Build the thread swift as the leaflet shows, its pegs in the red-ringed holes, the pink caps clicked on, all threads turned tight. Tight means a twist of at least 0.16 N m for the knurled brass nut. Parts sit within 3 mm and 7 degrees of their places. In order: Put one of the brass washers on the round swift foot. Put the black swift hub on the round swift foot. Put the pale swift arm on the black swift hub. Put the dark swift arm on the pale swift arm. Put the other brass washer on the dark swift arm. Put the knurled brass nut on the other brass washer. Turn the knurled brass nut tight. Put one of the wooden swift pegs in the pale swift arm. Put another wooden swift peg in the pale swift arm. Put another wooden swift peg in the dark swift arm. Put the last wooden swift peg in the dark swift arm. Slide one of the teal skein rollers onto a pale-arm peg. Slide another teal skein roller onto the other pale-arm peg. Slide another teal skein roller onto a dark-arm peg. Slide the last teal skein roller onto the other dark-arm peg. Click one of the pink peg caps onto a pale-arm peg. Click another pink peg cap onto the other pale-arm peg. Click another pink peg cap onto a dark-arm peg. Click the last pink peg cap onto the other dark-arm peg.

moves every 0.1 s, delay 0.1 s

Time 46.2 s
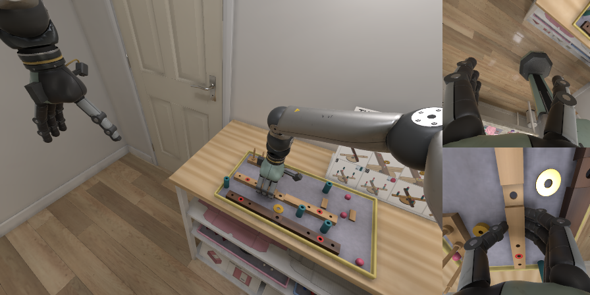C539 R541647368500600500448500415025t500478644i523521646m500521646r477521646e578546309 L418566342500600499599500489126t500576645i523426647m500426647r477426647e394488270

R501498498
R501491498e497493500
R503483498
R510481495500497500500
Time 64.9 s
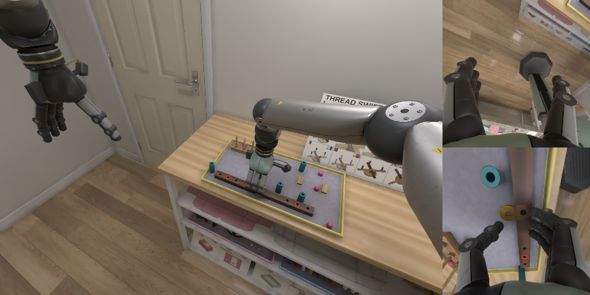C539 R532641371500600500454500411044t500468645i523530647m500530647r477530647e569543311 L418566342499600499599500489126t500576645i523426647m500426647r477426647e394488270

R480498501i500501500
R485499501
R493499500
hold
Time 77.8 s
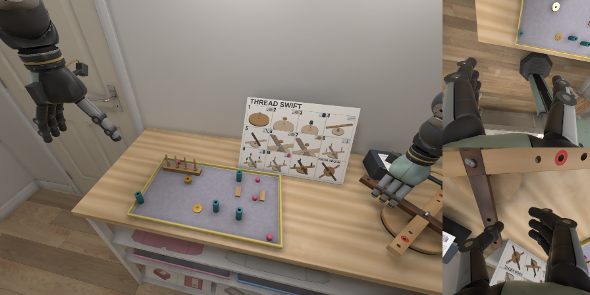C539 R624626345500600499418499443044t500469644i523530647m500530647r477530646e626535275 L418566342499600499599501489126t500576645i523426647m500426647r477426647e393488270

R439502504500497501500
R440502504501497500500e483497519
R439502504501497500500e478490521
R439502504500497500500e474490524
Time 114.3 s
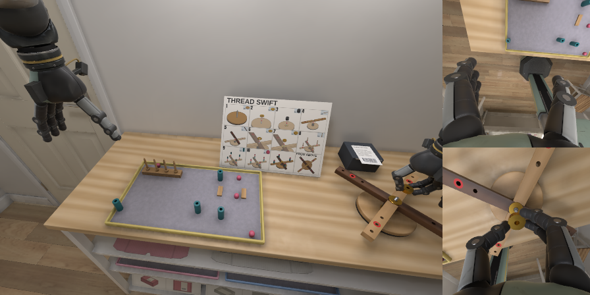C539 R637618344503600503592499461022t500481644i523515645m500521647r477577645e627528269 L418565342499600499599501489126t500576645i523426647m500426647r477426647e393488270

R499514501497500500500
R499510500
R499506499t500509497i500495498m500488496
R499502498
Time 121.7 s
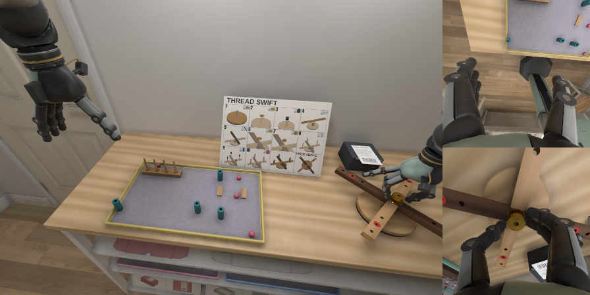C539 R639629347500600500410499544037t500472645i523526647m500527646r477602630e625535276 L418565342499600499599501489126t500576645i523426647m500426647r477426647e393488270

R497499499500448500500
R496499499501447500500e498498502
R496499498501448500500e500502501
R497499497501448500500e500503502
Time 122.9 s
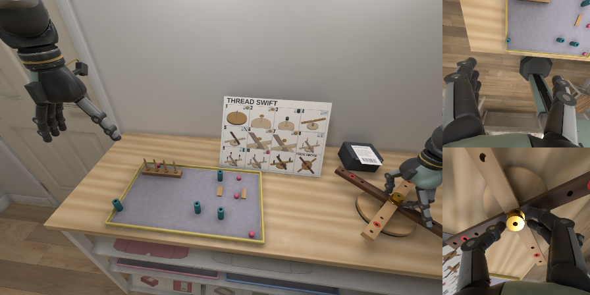C539 R637629345499600500538501407037t500472645i523526647m500527646r477602629e626534274 L418566342499600499599501489126t500576645i523426647m500426647r477426647e393488270

R501500497500459500500
R501499498501470500500
R500498498501484500500
R499499498500495500500
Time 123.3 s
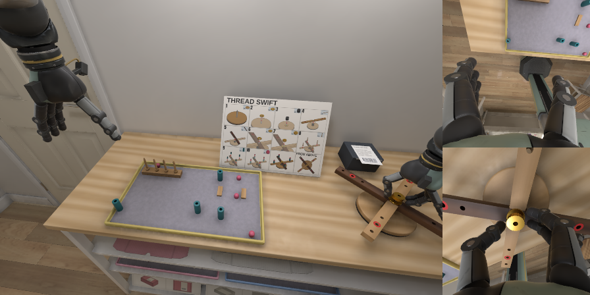C539 R637629345499600500581501441037t500472645i523526647m500527646r477602629e626535273 L418565342499600499599501489126t500576645i523426647m500426647r477426647e393488270

hold
hold
R500499499500497500500t500501500i500498500m500499500
R499499499500493500500t500505500i500495500m500495500
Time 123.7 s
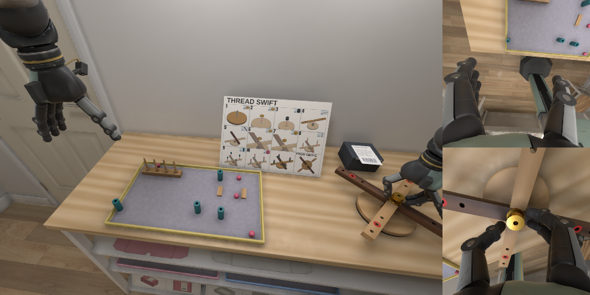C539 R637629344499600500582501443037t500472645i523526647m500527646r477602629e627534273 L418565342499600499599501489126t500576645i523426647m500426647r477426647e393488270

R499499499500492499500t500508500i500491500m500492500
R499498499500493499500t500510500i500495500m500490500
R499498499501496500500t500504500i500495500m500495500
R499499499501501500500t500499500i500496500m500499500
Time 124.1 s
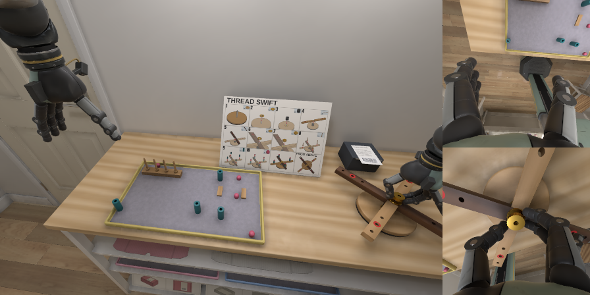C539 R637629344500600500588500453024t500479645i523520647m500520647r477602629e626534274 L418565342499600499599501489126t500576645i523426647m500426647r477426647e393488270

R499499499500511500500t500502499i500497499m500497499
R499499499499523500500t500507498i500495499m500494498r500497503
R498499500500538500500t500511496i500494497m500492497r500493506
R497499502500549500500t500511496m500492497r500492506
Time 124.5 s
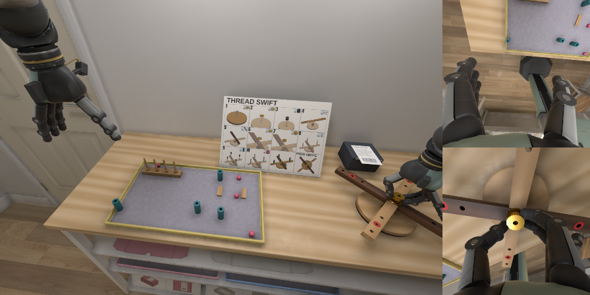C539 R637629345500600500573500432023t500479645i523516646m500519647r477601630e626535274 L418565342499600499599501489126t500576645i523426647m500426647r477426647e393488270

R499499502500553500500i500495498m500491497r500493506
R499499502500555500500r500494505
R500499502500555500500t500510496i500494498m500490497r500493504
R501499501499554500500
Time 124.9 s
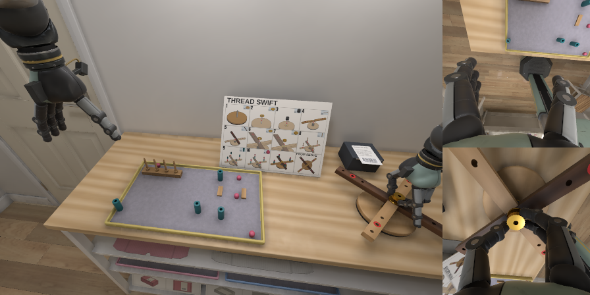C539 R636629346500600501502501400021t500480644i523515645m500519646r477594637e627539274 L418565342499600499599501489126t500576645i523426647m500426647r477426647e393488270

R501499501499554500500r500497502e495501507
R502499501500555500500
R502499500500554500500e497502505
R502499499499554500500e496498504
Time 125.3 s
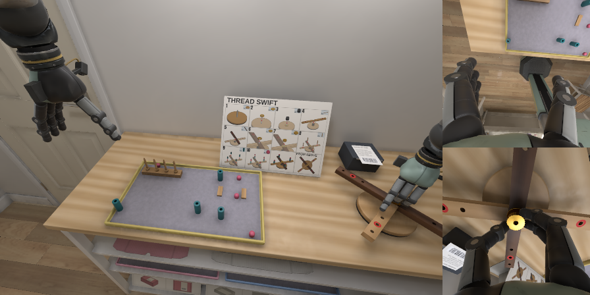C539 R637629347500600501427500432021t500480644i523514645m500519646r477586642e627541275 L418565342499600499599500489126t500576645i523426647m500426647r477426647e393488270

R503499498499554500500
R503499498499555500500e497501504
R502499497500555500500
R502498496500554500500e499499501
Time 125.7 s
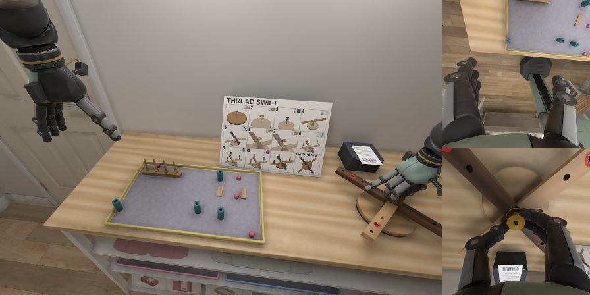C539 R638629348500600500400500507021t500480644i523514645m500519646r477587642e626541276 L418566342499600499599501489126t500576645i523426647m500426647r477426647e393488270

R502499495499554501500e498499502
R501499495499553500500e498499502
R500499495499554500500e499500501
R500498494499554500500e500501500
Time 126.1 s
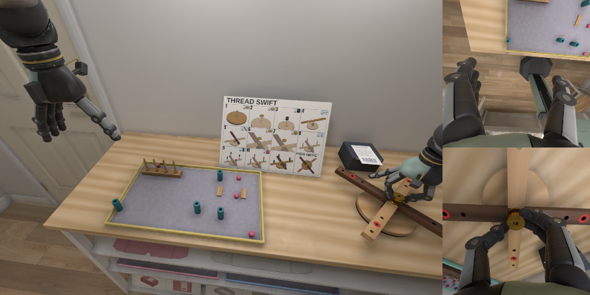C539 R640629347500600500438500578021t500480644i523514645m500519646r477587642e626540276 L418565342499600499599501489126t500576645i523426647m500426647r477426647e393488270

R499499494499554500500e500501500
R498499494499555500500e501502498
R497498495500554500500e501501499
R497499495500554501500e500500501
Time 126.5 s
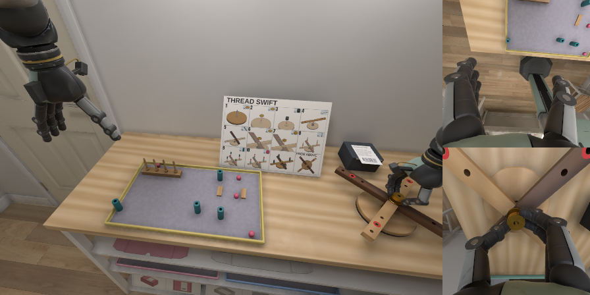C539 R640629346500600500515500599021t500480644i523515645m500519646r477587642e627541274 L418565342499600499599501489126t500576645i523426647m500426647r477426647e393488270

R496499496500554501500e499497501
R496498496499552500500
R496498497499543500500
R496499498500531500500
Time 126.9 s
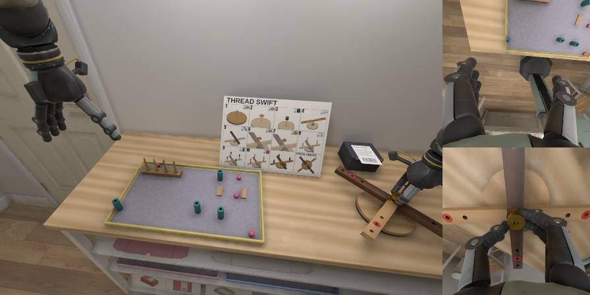C539 R639629344500600500581500558021t500480644i523515645m500519646r477587641e628540273 L418565342499600499599501489126t500576645i523426647m500426647r477426647e393488270

R497499499500516500500
R498498499500505500500
hold
hold
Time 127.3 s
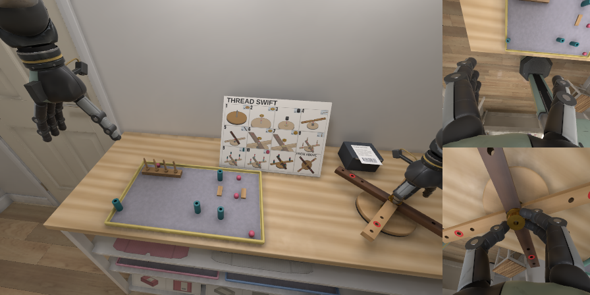C539 R639629344500600500592500540021t500480644i523515645m500519646r477587641e628542273 L418565342499600499599501489126t500576645i523426647m500426647r477426647e393488270

R499499499500499500500t500507498i500496499m500492498r500501499
R499499499500497500500t500502499i500499499m500497499r500501500
R499498500500488500500t500499500i500501500m500501500
R500499500500476500500r500501499
R500499501501463500500t500499500m500501500e496494505
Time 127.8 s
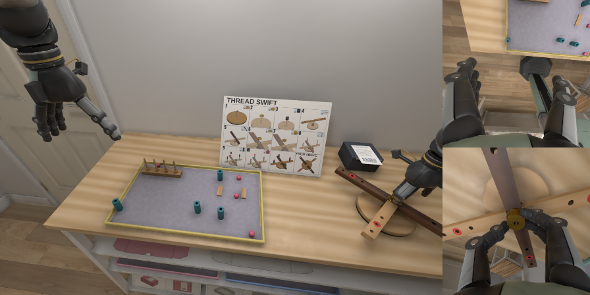C539 R639629344500600500588500547023t500479644i523516645m500520647r477586642e628542273 L418565342499600499599501489126t500576645i523426647m500426647r477426647e393488270

R501499501501453500500i500501500m500501500
R501498501501448500500t500497500i500503500m500503500
R501499501500447500500t500494500i500508501m500505500r500506497
R500499502500447500500i500509501r500511493e492492508
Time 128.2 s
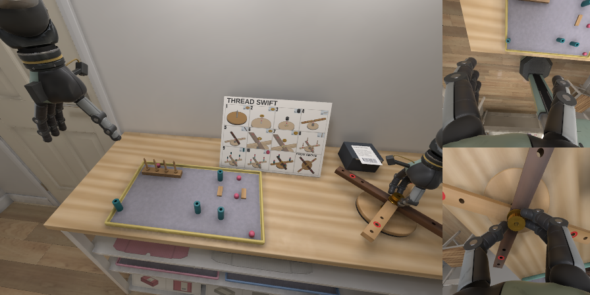C539 R640629345500600501540500592027t500478644i523517645m500522647r477586641e627539274 L418565342499600499599501489126t500576645i523426647m500426647r477426647e393488270

R499499502501448500500r500512491
R498498502501447500500m500501500r500511492
R498499501500447500500t500499501r500507494
R498499501500447499500r500505496e495498506
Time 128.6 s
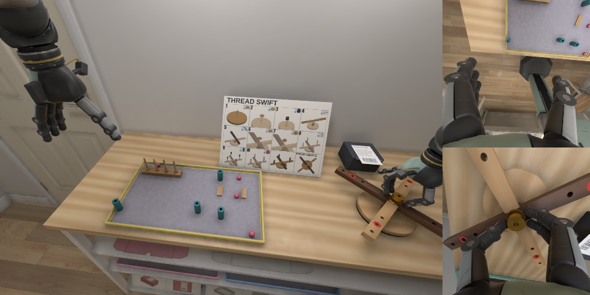C539 R640629347499600500461499592037t500472644i523525646m500527647r477597633e625536276 L418565342499600499599501489126t500576645i523426647m500426647r477426647e393488270

R497499501501448499500
R497499500501448500500i500501500e498501503
R497499500501447500500
R497499499500448500500e498503503
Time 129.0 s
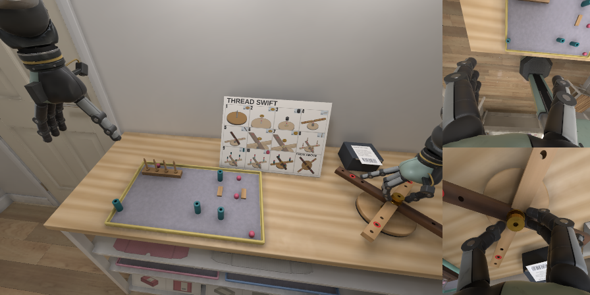C539 R639629347499600500406499535037t500472645i523525646m500527647r477603629e624535276 L418566342499600499599501489126t500576645i523426647m500426647r477426647e393488270

R496498499500447500500
R496499498501448500500e499501502
R496499498501448500500e500501500
R497499496501447500500e501502500
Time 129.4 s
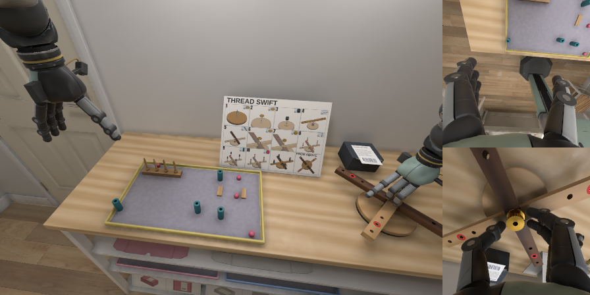C539 R637629347499600500409499458037t500472645i523526646m500527647r477603629e624535276 L418565342499600499599501489126t500576645i523426647m500426647r477426647e393488270

R498499496501447500500
R498499496501447499500e501502500
R498499496500447499500
R499499495500448500500e500502501
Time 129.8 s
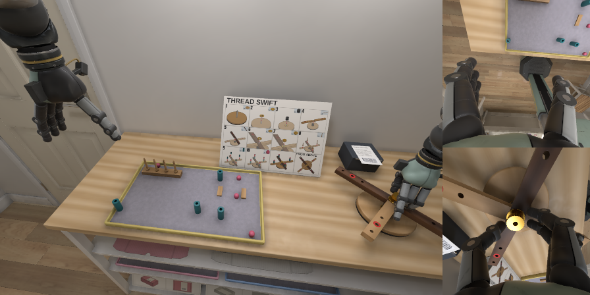C539 R636629347499600501469500405037t500472645i523526646m500527647r477603629e626535275 L418565342499600499599501489126t500576645i523426647m500426647r477426647e393488270

R500498497501448500500
R501499496501448500500e500500500
R500499496501449500500e499498501
R500499497500458500500e498500503
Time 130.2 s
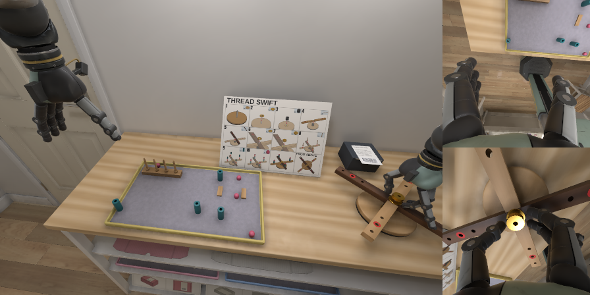C539 R637629345499600500546501411037t500472645i523526646m500527647r477603629e626535274 L418565342499600499599501489126t500576645i523426647m500426647r477426647e393488270

R501499498500470500500
R500499498500484500500e500504501
hold
hold
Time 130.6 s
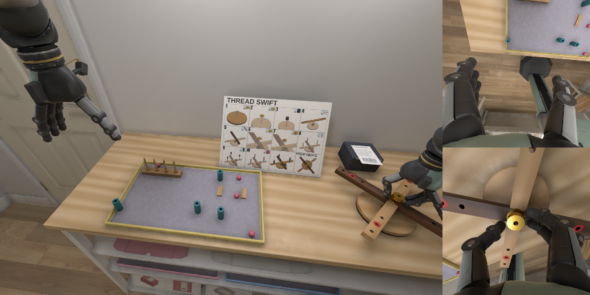C539 R637629345499600500582501442037t500472645i523526646m500527647r477603629e626535273 L418565342499600499599501489126t500576645i523426647m500426647r477426647e393488270

hold
R500499499500496500500t500502500i500499500m500498500
R500499499500492500500t500506500i500495500m500494500
R499499499501492500500t500509500i500492500m500491500
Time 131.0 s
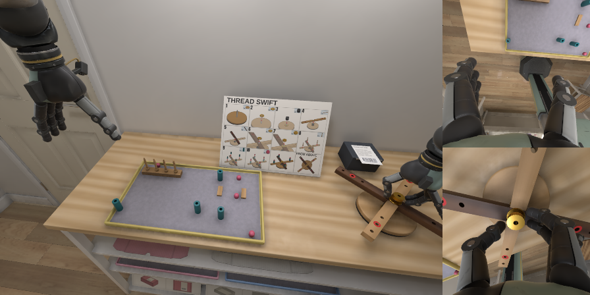C539 R637629344499600500583501445037t500472645i523526646m500526647r477603629e627535274 L418565342499600499599501489126t500576645i523426647m500426647r477426647e393488270

R499499499501494500500t500506500i500490500m500495500
R500499498500496500500t500506500i500495500m500494500
R499499499500501500500t500502499i500499500m500498499
R499499499500512500500t500504498i500500499m500496498r500499501
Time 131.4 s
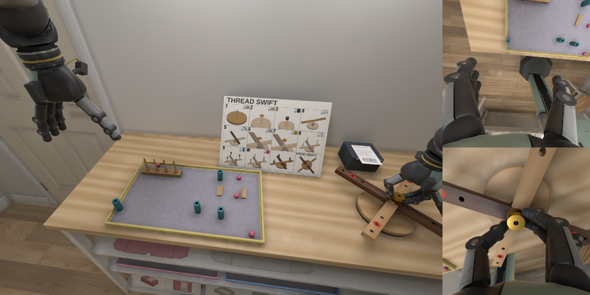C539 R637629344499600500588501453024t500479645i523517646m500520647r477603629e627535273 L418565342499600499599501489126t500576645i523426647m500426647r477426647e393488270

R498499500500524500500t500507497i500497498m500493497r500496503
R498499501500538500500t500509497i500495499m500492498r500493506
R498499502499548500500t500509497i500496499m500492498r500493506
R499499502499553500500t500510497i500496499m500491498r500494505
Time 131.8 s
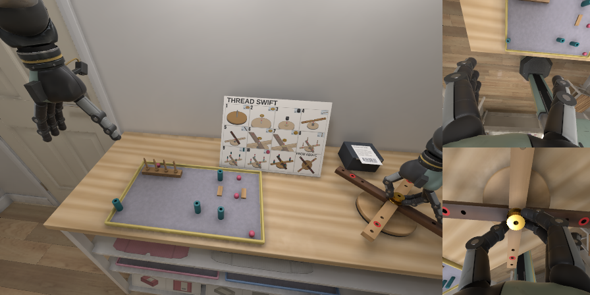C539 R637629345499600500566501425022t500480644i523517645m500519646r477599632e627537273 L418565342499600499599501489126t500576645i523426647m500426647r477426647e394488270

R499499502500554499500t500511496i500495498m500491497r500494505
R500499502500554500500r500494504
R501499501499554500500m500491497r500495503e496504507
R502499501499554500500r500497502e495498506
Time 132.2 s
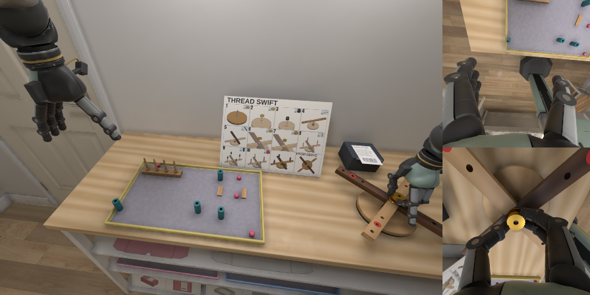C539 R636629346499600501491501400020t500481644i523516646m500519646r477592638e627540274 L418565342499600499599501489126t500576645i523426647m500426647r477426647e394488270

R502499500499554500500r500495503
R502498499499555500500e497502504
R503499499499554500500
R503499498499554500500r500497502e497501504
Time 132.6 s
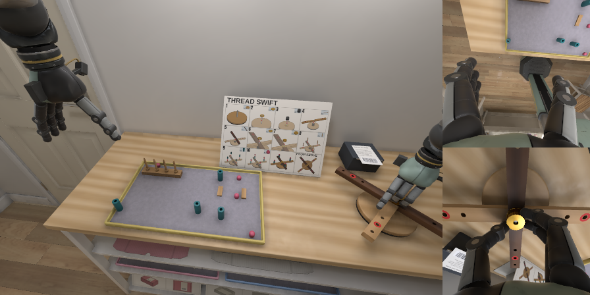C539 R637629347499600500421500439020t500481644i523516645m500519646r477587641e626541276 L418565342499600499599501489126t500576645i523426647m500426647r477426647e393488270

R502498497500554500500e498498503
R502498496499554500500e498499502
R502499496499554500500r500500499e497500504
R501499495499554500500e499503502
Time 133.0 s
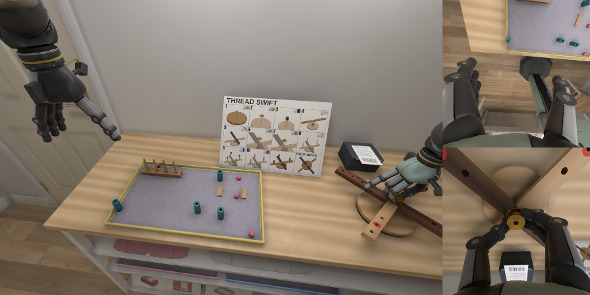C539 R638629348499600501401499517020t500481644i523516645m500519646r477584643e626541276 L418565342499600499599501489126t500576645i523426647m500426647r477426647e393488270

R500498494499555500500e499501502
R500498494499554500500r500496502e499500501
R499499494499554500500i500495498r500494503e499499501
R498498494500554500500e501502500
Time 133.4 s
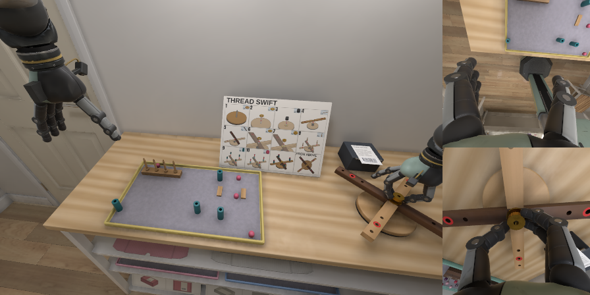C539 R640629347500600500446500584021t500481644i523516645m500519646r477584642e626541275 L418565342499600499599501489126t500576645i523426647m500426647r477426647e393488270

R497498495500553500500e501501499
R496499495500553501500
R496498496500554501500e499497501
R496498497499554501500e498498502
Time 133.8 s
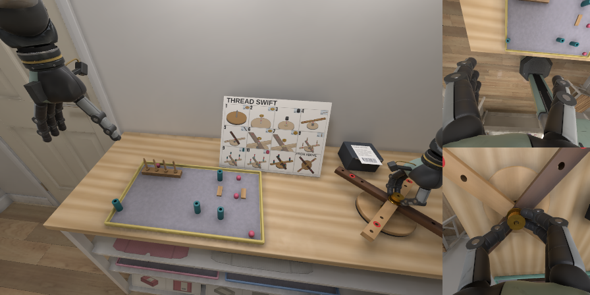C539 R640629345500600501525500597020t500481644i523516645m500519646r477578645e628542274 L418565342499600499599501489126t500576645i523426647m500426647r477426647e393488270

R495498497499552500500e500504501
R496498498500543500500e501505500
R496499499500531500500
R497498500500516500500
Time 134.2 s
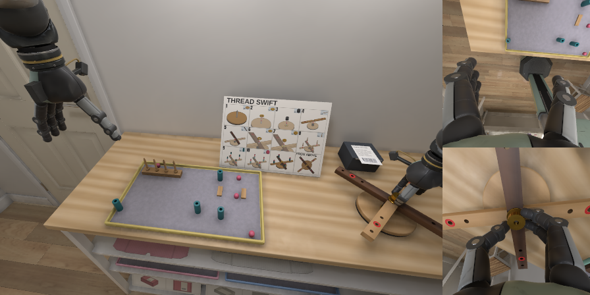C539 R639629344500600500585500553020t500481644i523516645m500519646r477578645e629542273 L418565342499600499599501489126t500576645i523426647m500426647r477426647e393488270

R498498500
hold
hold
Rt500505499i500497499m500495499
R499498500500497500500t500501500i500499500m500499500
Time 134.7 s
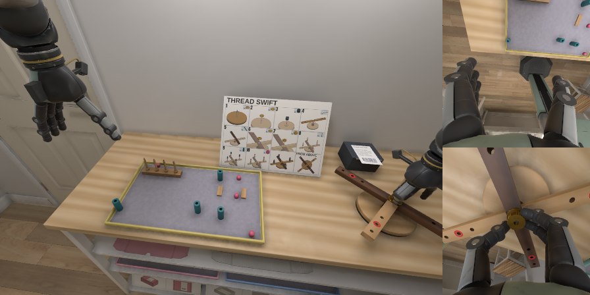C539 R639629344500600500592500540020t500481644i523516645m500519646r477578645e629542273 L418565342499600499599501489126t500576645i523426647m500426647r477426647e393488270

R499498501501487500500t500499500i500501500m500501500
R499499501501476500500
R500499501500463500500t500499500i500501500m500501500
R501499501500452500500i500502500m500501500e494493507
